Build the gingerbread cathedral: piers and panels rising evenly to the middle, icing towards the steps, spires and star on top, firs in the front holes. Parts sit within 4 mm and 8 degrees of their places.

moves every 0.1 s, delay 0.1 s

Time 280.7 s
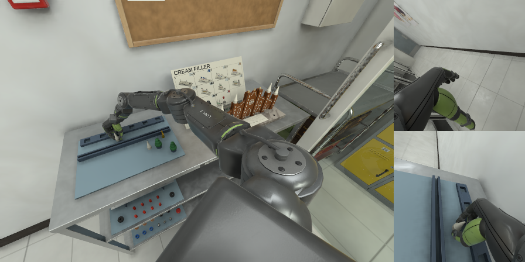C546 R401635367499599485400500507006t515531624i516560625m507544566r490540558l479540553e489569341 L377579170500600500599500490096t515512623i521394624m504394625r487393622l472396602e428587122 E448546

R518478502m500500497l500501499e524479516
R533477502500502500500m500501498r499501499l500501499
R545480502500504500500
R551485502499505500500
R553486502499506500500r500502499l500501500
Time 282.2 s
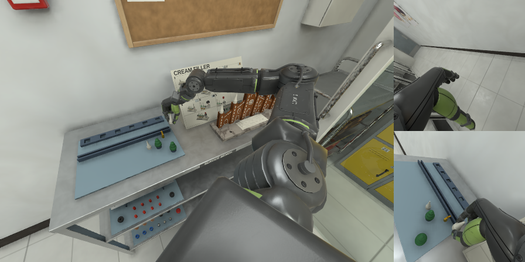C546 R475609371492599488415499553007t515531624i516560625m507545563r490543556l478542551e572555340 L377579170500600500599500490096t515512623i521394624m504394625r487393622l472396602e427587122 E448546

R551487502499511500500
R551487502500511500500
R552487502500512499500
R552487503500512499500e526519466
R551487503500512499500e522517467
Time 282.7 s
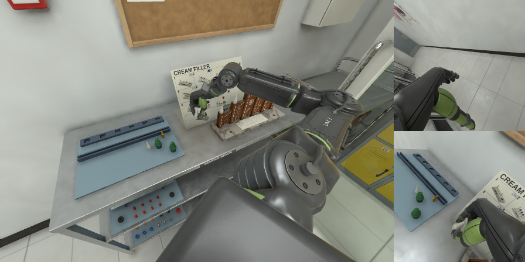C546 R504601372489599490429499571006t515531624i516560625m507545563r490543556l478542551e591566322 L377579170500600500599500490096t515512623i521394624m504394625r487393622l472396602e427587122 E448546

R550487504499512499500e517516470
R551487506499512499500
R551487510500512500500
R549487513500512500500
R547487518500512499500e505504488
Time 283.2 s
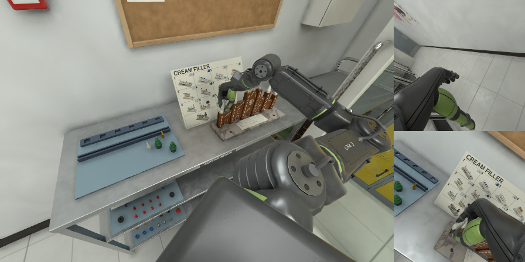C546 R531593376486599492448499585006t515531624i516560625m507545563r490543556l478542551e598572307 L377579170500600500599500490096t515512623i521394624m504394625r487393622l472396602e427587122 E448546

R546487522500512499500
R544487526500512500500
R541488529500511500500
R538488533500511499500e495493514
R536489537500510499500e492492520
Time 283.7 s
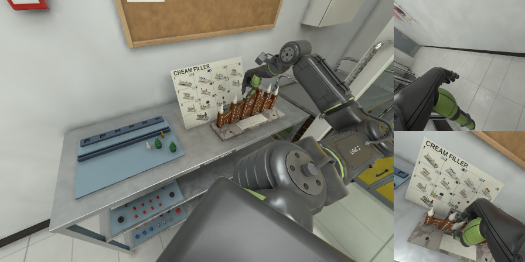C546 R555586391485599495468500595006t515531624i516560625m507545563r490543556l478542551e598570308 L377579170500600500599500490096t515512623i521394624m504394625r487393622l472396602e427587123 E448546

R534489539500508499500e490489523
R533490539500506499500
R531492537501505499500
R527497533501503499500
R519505523
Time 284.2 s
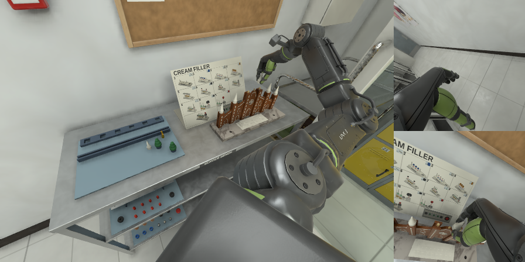C546 R573581411485599496478501598006t515531624i516560625m507545563r490543556l478542551e591563321 L377579170500600500599500490096t515512623i521394624m504394625r487393622l472396602e427587122 E448546

R510510513501501499500
R503508505
hold
R499501500
hold
hold
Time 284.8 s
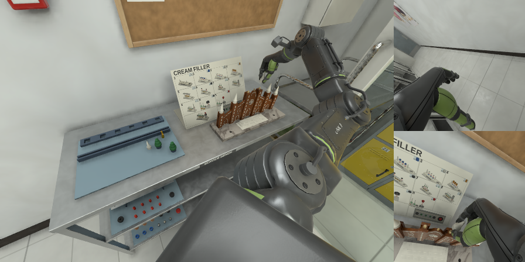C546 R576584414485599497479500598006t515531624i516560625m507545563r490543556l478542551e590562323 L377579170500600500599500490096t515512623i521394624m504394625r487393622l472396602e427587122 E448546

hold
R499501500
R498502500
hold
Rt502510498i501492498
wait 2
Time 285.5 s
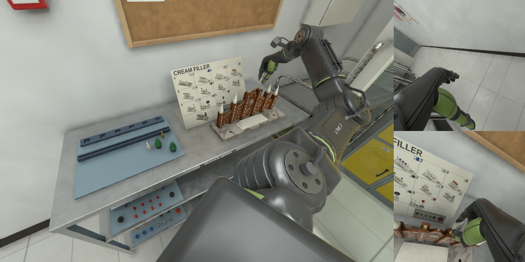C546 R575584414485599497479500598006t516532625i515561626m507545563r490543556l478542551e590563323 L377579170500600500599500490096t515512623i521394624m504394625r487393622l472396602e427587122 E448546

R499506498
R499512497
R499513498
R499512499t500508497i501490497
hold
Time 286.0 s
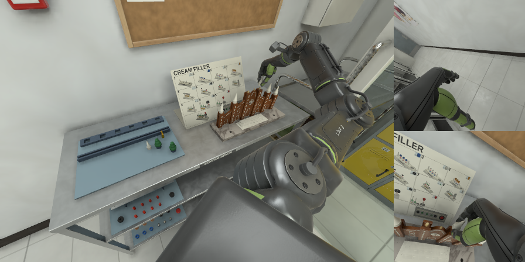C546 R575589413485599497479500598006t516532624i515561626m507545563r490543556l478542551e591564321 L377579170500600500599500490096t515512623i521394624m504394625r487393622l472396602e427587122 E448546

R500503500
hold
hold
R500501498
R501501497499500501500
hold
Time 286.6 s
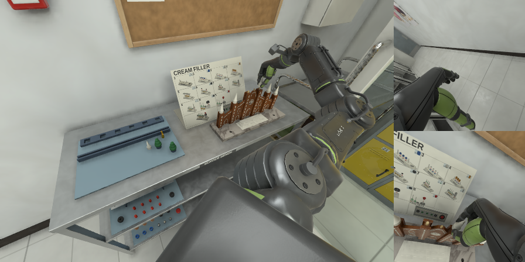C546 R576589413485599497479500598006t516532624i515561626m507545563r490543556l478542551e592564320 L377579170500600500599500490096t515512623i521394624m504394625r487393622l472396602e427587122 E448546

hold
hold
R500505501501500500500
R501508502502500501500
R501508502
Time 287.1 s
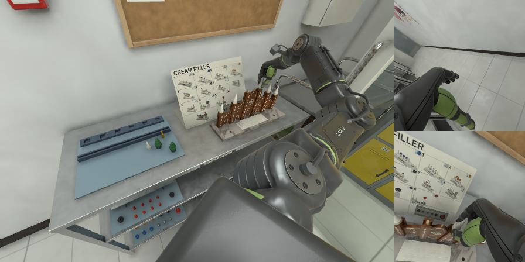C546 R576591413484599497479500598006t516532624i515561626m507545563r490543556l478542551e592565320 L377579170500600500599500490096t515512623i521394624m504394625r487393622l472396602e427587122 E448546

R500507501
R499506500
R499505499
hold
hold
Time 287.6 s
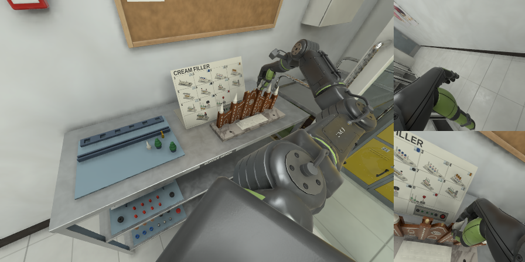C546 R576593413483599498479499598006t516532624i515561626m507545563r490543556l478542551e592565319 L377579170500600500599500490096t515512623i521394624m504394625r487393622l472396602e427587122 E448546

hold
Rt500504499i501495499
Rt500499500i500499500
Rt500498500i500502500
Rt500496500i499504500
Rt500491500i500511499m500500502r500499502l500499501
Rm500498506r500497503l501498505
Rt499496500i500506500m500499504r500498506l500499503
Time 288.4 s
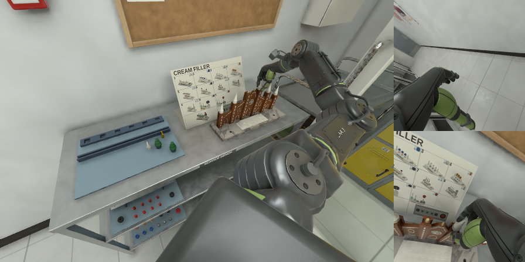C546 R576593413483599498479499598019t516523624i515570625m507545565r490541558l478541553e592565319 L377579170500600500599500490096t515512623i521394624m504394625r487393622l472396602e427587122 E448546

Ri500501500m499500506r500499504l501498504
Rm499500506l501498503
Rr500500502l501499503
Rm500500503r500500502
Rr500500502l500500502
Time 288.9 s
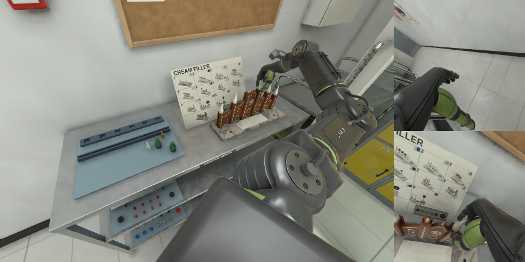C546 R576593413483599498479499598020t515522624i515572625m506544573r490540564l479539558e592565319 L377579170500600500599500490096t515512623i521394624m504394625r487393622l472396602e427587122 E448546

Rm500500501r500500502
R499496500r500500502
R499487500
R493479500500499500500e495498508
R483474500500497500500
R470478500500494500500
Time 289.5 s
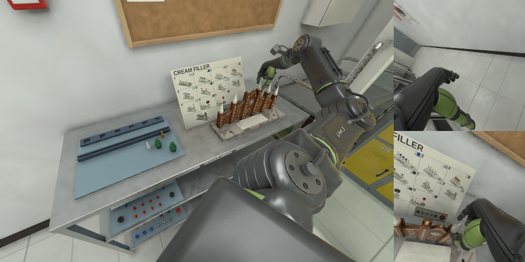C546 R574587413483599498478499598020t515522624i515572625m506544574r490540566l479539559e590564322 L377579170500600500599500490096t515512623i521394624m504394625r487393622l472396602e427587122 E448546

R458491499499490499500
R453502498499486500500
R454509498500483500500
R458511497500482500500
R462511495500481500500
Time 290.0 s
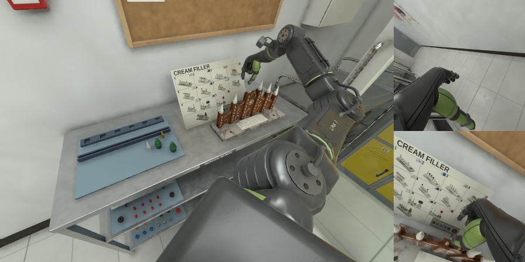C546 R552584412485599493455499589020t515522624i515572625m506544574r490540566l479539559e587562327 L377579170500600500599500490096t515512623i521394624m504394625r487393622l472396602e427587122 E448546

R465510493500481501500
R465510491500482501500
R466511490500482500500
R466511488500481500500
R467510487500481500500
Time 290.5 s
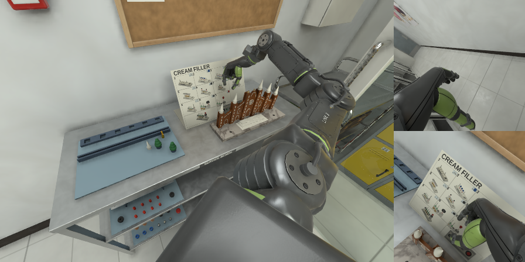C546 R533590408488599488427500568020t515522624i515572625m506544574r490540566l479539559e582559331 L377579170500600500599500490096t515512623i521394624m504394625r487393622l472396602e427587122 E448546

R468510486500481500500
R468510485500481500500
R468510484500481501500
R468511483500481501500
R469511483500482500500
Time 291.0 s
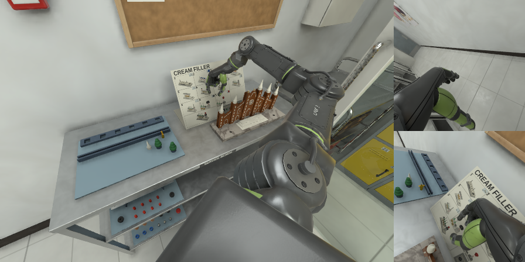C546 R515595399493599485407499537020t515522624i515572625m506544574r490540566l479539559e577557336 L377579170500600500599500490096t515512623i521394624m504394625r487393622l472396602e427587122 E448546

R470510483500482500500
R470510482500481500500
R470510482500481500500
R469510482500482500500
R469510482500482500500
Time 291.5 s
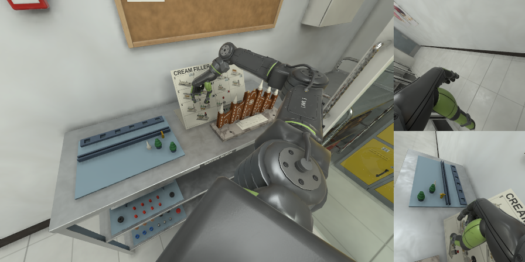C546 R499600389499599484400500502020t515522624i515572625m506544574r490540566l479539559e568554343 L377579170500600500599500490096t515512623i521394624m504394625r487393622l472396602e427587122 E448546

R470511482500481500500e477493511
R470511482500481500500e475493511
R470510482500482500500e474495511
R470510482500481500500e472496510
R469510481500481500500
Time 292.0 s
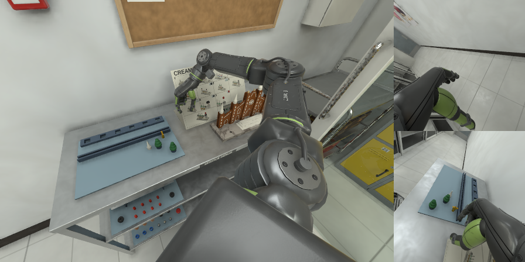C546 R482605379506599485406500467020t515522624i515572625m506544574r490540566l479539559e554551349 L377579170500600500599500490096t515512623i521394624m504394625r487393622l472396602e427587122 E448546

R469510481501481500500
R470510482501482500500
R470510482500482500500
R469511481500481500500
R465512478500482500500e459501503
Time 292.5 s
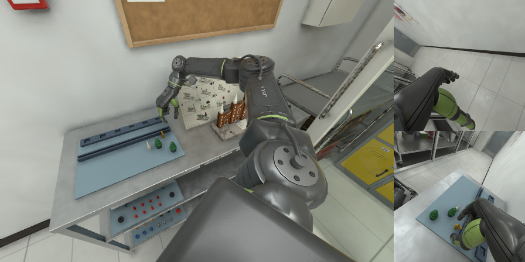C546 R466611369511599488423501436020t515522624i515572625m506544574r490540566l479539559e535552353 L377579170500600500599500490096t515512623i521394624m504394625r487393622l472396602e427587122 E448546

R460514475500483500500e454502501
R459515475500486501500e457504498
R463518477500490501500
R471519482501494500500
R484519490501497500500
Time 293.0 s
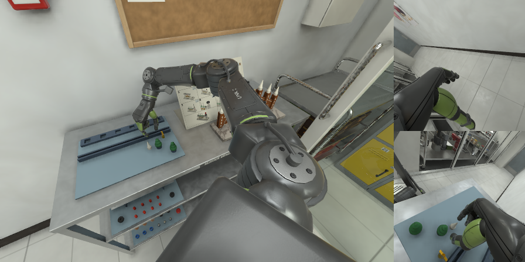C546 R445619357513599491443501418020t515522624i515572625m506544574r490540566l479539559e513555352 L377580170500600500599500490096t515512623i521394624m504394625r487393622l472396602e428587122 E448546

R494514496
hold
hold
hold
hold
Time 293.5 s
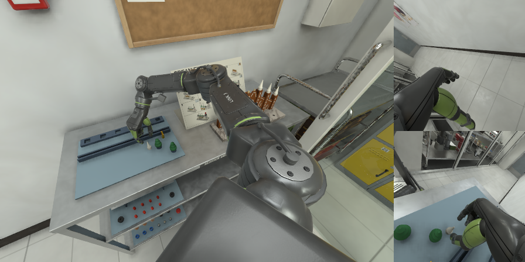C546 R442623355513599492444501417020t515522624i515572625m506544574r490540566l479539559e511557351 L377580170500600500599500490096t515512623i521394624m504394625r487393622l472396602e428587122 E448546

R500501500
R500506499
R500514498
R500523498
R500528498
R501527499500501500500e495510498
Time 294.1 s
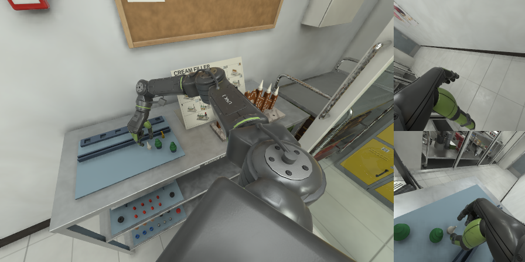C546 R442630355514599492444501417020t515522624i515572625m506544574r490540566l479539559e509562351 L377580170500600500599500490096t515512623i521394624m504394625r487393622l472396602e428587122 E448546

R501520500
R501512500
hold
hold
hold
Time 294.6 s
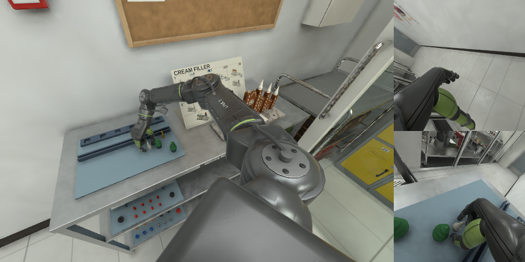C546 R442637354514599492444501417020t515522624i515571625m506544574r490540566l479539559e508563350 L377579170500600500599500490096t515512623i521394624m504394625r487393622l472396602e427587122 E448546

hold
hold
R502501500
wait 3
Rt500504500i500496500
hold
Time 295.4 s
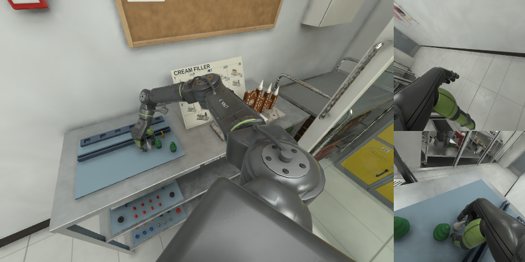C546 R442637354514599492444501417019t515523624i515571625m506544574r490540566l479539559e508563350 L377579170500600500599500490096t515512623i521394624m504394625r487393622l472396602e428587122 E448546

Rt500504500i500496500
Rt500504500i500496500
Ri500496500
Rt500504500i500496500
Rt500504500i500496500
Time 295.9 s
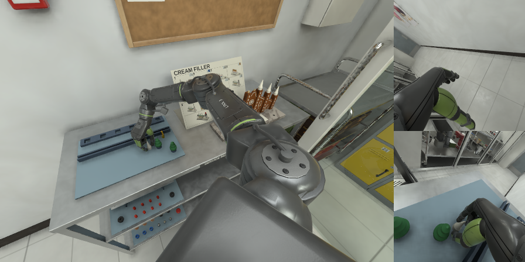C546 R442637354514599492444501417010t515529624i516564625m506544574r490540566l479539559e508563350 L377579170500600500599500490096t515512623i521394624m504394625r487393622l472396602e428587122 E448546

Ri500495500
Rt500504500i500495500
Rt500502499i500497499
Rt501507498i501494498m500500498r500500498l500501498
Rt500508497i501492497m500500497r500500497l501500497
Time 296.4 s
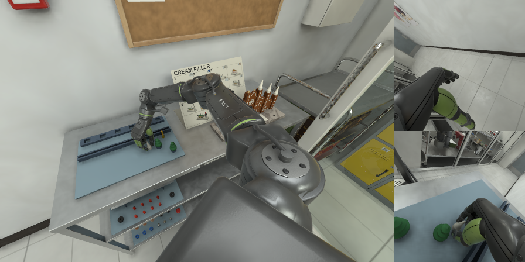C546 R442637354514599492444501417006t515531624i516561625m506544574r490540565l479539559e508563350 L377579170500600500599500490096t515512623i521394624m504394625r487393622l472396602e428587122 E448546

Rt500509498m500500497r500500497l501501497
Rm500500497r500500497l501501497
Rm500500497r500500497
Rt501508498i501492498m500500497r500500497l500500498
hold
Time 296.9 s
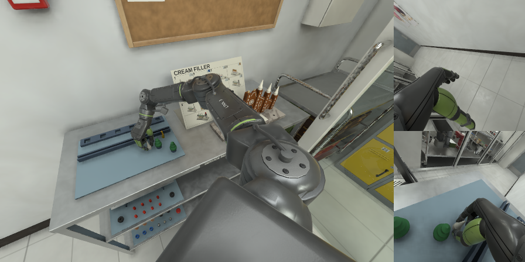C546 R442637354514599492444501417005t515532624i515561625m506544569r490540560l479540554e508563350 L377579170500600500599500490096t515512623i521394624m504394625r487393622l472396602e428587122 E448546

R501495500m500500497r500501497l500500498
R501487500
R502476501500501500500
R506465503499503500500m500500497r500501498l500501499
R513459508499506500500e523478506
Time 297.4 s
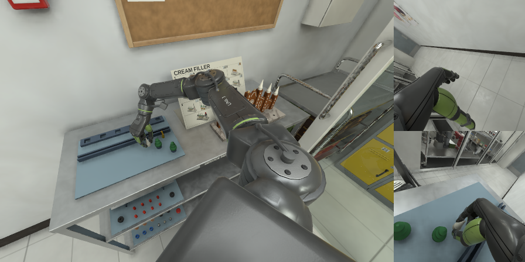C546 R443627355513599491442501419006t515532624i515561625m506544565r490541557l479540552e512558351 L377579170500600500599500490096t515512623i521394624m504394625r487393622l472396602e428587122 E448546

R520460512500509500500e529478505
R526464516500512500500m500501499r499501499l500501499e537481503
R531470520500515500500e542487501
R534476521500517500500e543490499
R535482522500518500500e541492497
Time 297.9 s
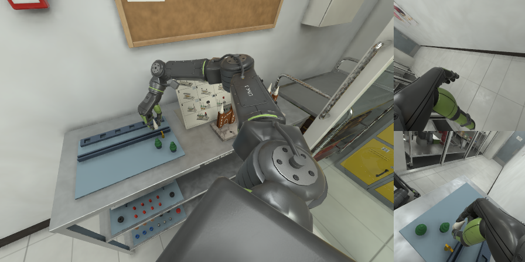C546 R457608364510599489424501435006t515532624i515561625m506545563r490542556l478542551e532549353 L377579170500600500599500490096t515512623i521394624m504394625r487393622l472396602e427587122 E448546

R535487522499519500500
R535489522499519500500
R536490522500518500500
R536490522500518500500
R536490522500518500500
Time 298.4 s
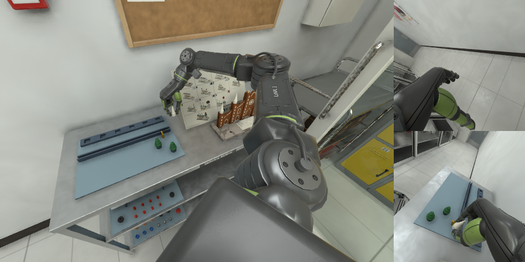C546 R476601376505599485406500466006t515532624i515561625m506545563r490542556l478542551e553550349 L377579170500600500599500490096t515512623i521394624m504394625r487393622l472396602e427587122 E448546

R535491522500518499500
R535491522500518499500
R535490522500518500500
R535491522500518500500
R535491522500518500500
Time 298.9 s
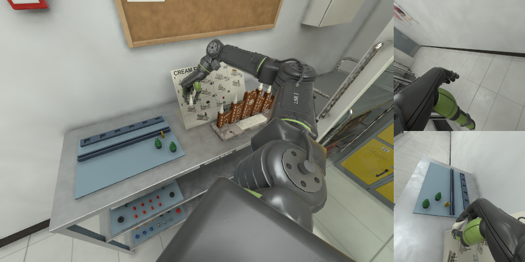C546 R496596389500599484400500500006t515532624i515561625m506545563r490542556l478542551e567553343 L377579170500600500599500490096t515512623i521394624m504394625r487393622l472396602e427587122 E448546

R535490521500517499500
R536490520500517499500
R536491519501518500500
R537491518501518500500
R537490516500518500500
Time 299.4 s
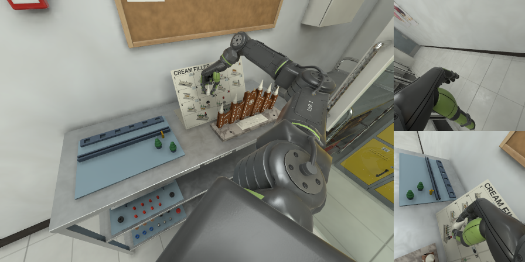C546 R515590400495599486406500533006t515532624i515561625m506545563r490542556l478542551e576556337 L377579170500600500599500490096t515512623i521394624m504394625r487393622l472396602e427587122 E448546

R539490515500518499500e510508491
R539491512500518499500e510511490
R540491509500518500500
R544490506500517500500
R549490503500515499500
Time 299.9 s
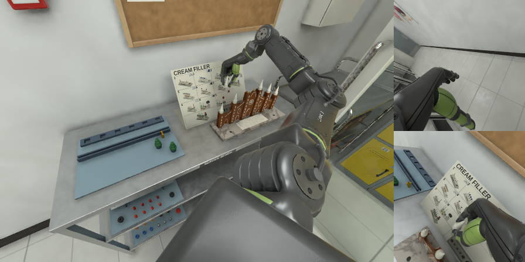C546 R538584406490599488423500563006t515532624i515561625m506545563r490542556l478542551e582561331 L377579170500600500599500490096t515512623i521394624m504394625r487393622l472396602e427587122 E448546

R549491500500512499500
R545495499500508500500
R535501499500505500500
R520508499
R509510499500501499500
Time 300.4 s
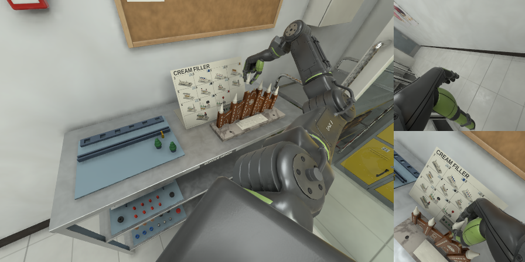C546 R559583406488599489433500574006t515532624i515561625m506545563r490542556l478542551e586564327 L377579170500600500599500490096t515512623i521394624m504394625r487393622l472396602e427587122 E448546

R503506500
hold
Rt502508498r500501500
hold
hold
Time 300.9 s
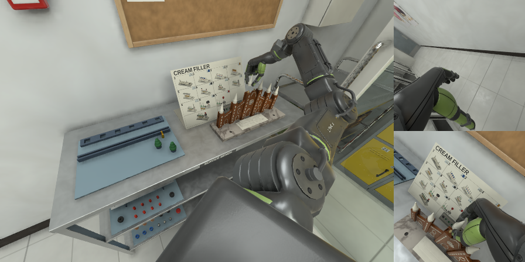C546 R560584406489599489433500574006t515532624i515561625m506545563r490543556l478542551e587564327 L377579170500600500599500490096t515512623i521394624m504394625r487393622l472396602e427587122 E448546

hold
R498501500
hold
hold
hold
R500506498501500500500
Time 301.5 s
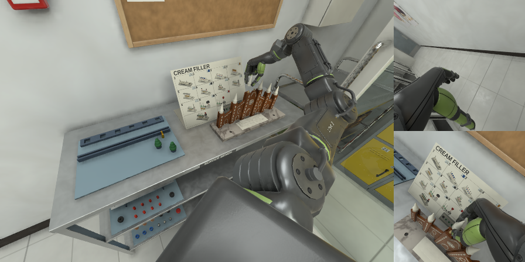C546 R559584406489599489433500574006t516532624i515561625m506545563r490543556l478542551e587564327 L377579170500600500599500490096t515512623i521394624m504394625r487393622l472396602e427587122 E448546

R501511496
R501513496501500501500
R500511498
R500507499
R500503500
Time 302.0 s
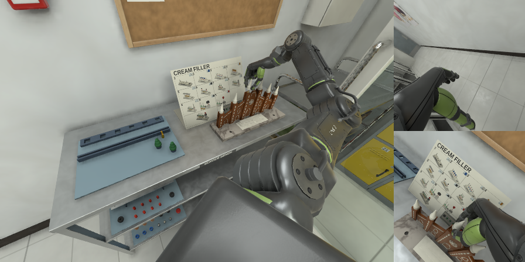C546 R559589405488599491433499574006t516532624i515561625m506545563r490543556l478542551e589566324 L377579170500600500599500490096t515512623i521394624m504394625r487393622l472396602e427587122 E448546

hold
hold
R500501499
R501502498
hold
hold
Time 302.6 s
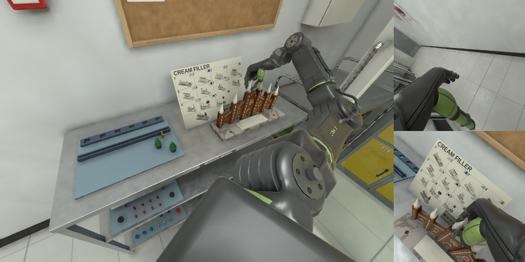C546 R560589404488599491433499574006t516532624i515561625m506545563r490543556l478542551e589567323 L377579170500600500599500490096t515512623i521394624m504394625r487393622l472396602e427587122 E448546

hold
R499504501501500500500
R499507502
R499507501
R499506500e499505500
R500506500
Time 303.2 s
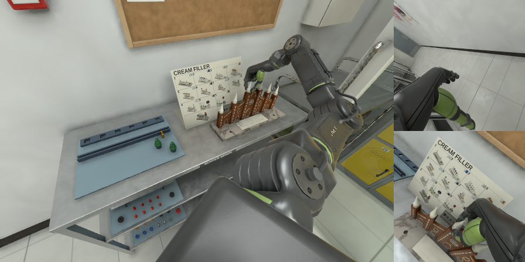C546 R560592405488599492433498574006t516532624i515561625m506545563r490543556l478542551e589568323 L377579170500600500599500490096t515512623i521394624m504394625r487393622l472396602e427587122 E448546

R500505500
R500503500
Rt500508498
hold
hold
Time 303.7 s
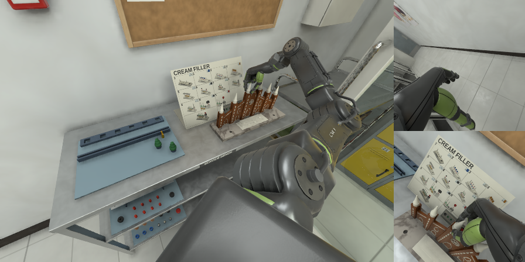C546 R560593405488599492433498574006t515532624i515561625m506545563r490543556l478542551e589568323 L377579170500600500599500490096t515512623i521394624m504394625r487393622l472396602e427587122 E448546

Rt500504499i501496499
Rt501500500i500499500
Rt501498500i500502500
Rt500496500i499504500
Rt500491500i500510500m500500502r500499502l500499501
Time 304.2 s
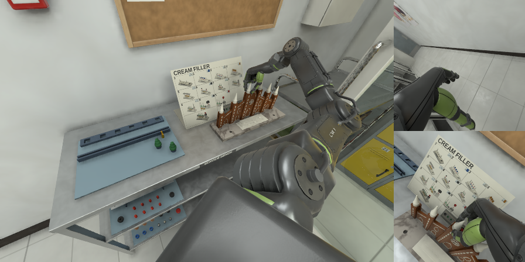C546 R560593405488599492433498574009t516530624i515563626m506545563r490543556l478542551e589568323 L377579170500600500599500490096t515512623i521394624m504394625r487393622l472396602e427587122 E448546

Ri500508500m500499506r500497504l500500503
Rt500495500m500499504r500499505l500499503
Rm500500506r500499503l501498506
Rm500500505r500500502
Rm500499505r500500502l500500503
